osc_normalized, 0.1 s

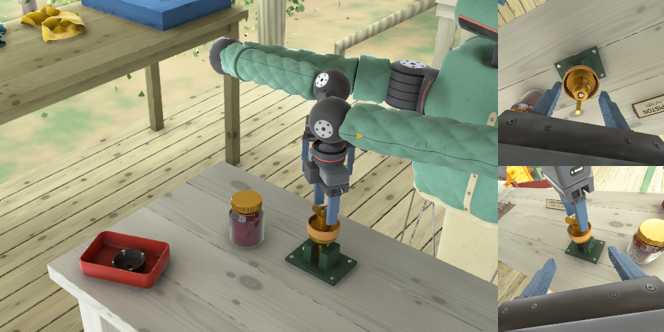R 624 -95 168, 65 52 -56, 63 -78 0, 89. L 725 -13 147, 0 1 -100, 48 88 0, 63. Camera 1557 631 902, -58 -61 -53, -72 69 0

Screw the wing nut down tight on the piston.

[0.000, 0.000, 0.000, 0.000, 0.000, 0.000, -0.61, 0.000, 0.000, 0.000, 0.000, 0.000, 0.000, -0.15]
